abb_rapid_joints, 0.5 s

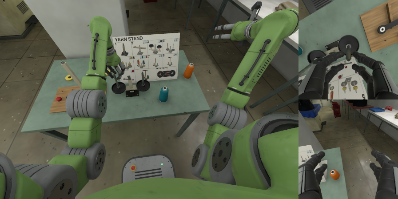R joints 35 4 84 53 51 -103 108, 622 -471 348, 83 -17 -53, -21 -98 -1, 116, tips 18 -66 147, 18 66 147, -18 66 146, -18 -66 147. L joints -8 27 76 10 63 -151 -44, 599 123 162, -2 0 -100, 43 90 -1, 19, tips 19 18 147, 18 -18 147, -18 -18 146, -18 18 146. Torso joints 580. Base. Camera 103 -10 652, 53 -6 -85, -12 -99 0
T_ROB_R: MoveAbsJ [34.8,4.2,83.9,52.8,51.5,-102.9,108.2], vmax, fine, tool0;
T_ROB_R: g_MoveTo 116.0;
T_ROB_R: Set_thumb [18.4,-66.1,146.6];
T_ROB_R: Set_index [18.4,65.9,146.6];
T_ROB_R: Set_middle [-18.4,65.8,146.3];
T_ROB_R: Set_ring [-18.4,-65.9,146.8];
T_ROB_L: MoveAbsJ [-8.0,26.5,76.3,10.5,63.2,-151.2,-44.4], vmax, fine, tool0;
T_ROB_L: g_MoveTo 19.4;
T_ROB_L: Set_thumb [18.7,17.8,146.6];
T_ROB_L: Set_index [18.4,-17.6,146.5];
T_ROB_L: Set_middle [-18.4,-17.7,146.4];
T_ROB_L: Set_ring [-18.4,17.7,146.4];
Set_torso [579.9];
Set_base [0.0,0.0,0.0];

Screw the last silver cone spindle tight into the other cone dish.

T_ROB_R: g_MoveTo 116.5;
T_ROB_R: Set_index [18.4,66.1,146.6];
T_ROB_R: Set_middle [-18.4,65.2,146.6];
T_ROB_R: Set_ring [-18.4,-65.4,146.6];
T_ROB_L: MoveAbsJ [-5.6,24.3,79.0,10.3,63.4,-151.0,18.9], vmax, fine, tool0;
T_ROB_L: g_MoveTo 19.6;
T_ROB_L: Set_thumb [18.7,17.9,146.6];
T_ROB_L: Set_index [18.4,-17.7,146.5];
T_ROB_L: Set_middle [-18.4,-17.9,146.3];
T_ROB_L: Set_ring [-18.4,17.5,146.6];
Set_base [0.0,-0.2,0.0];
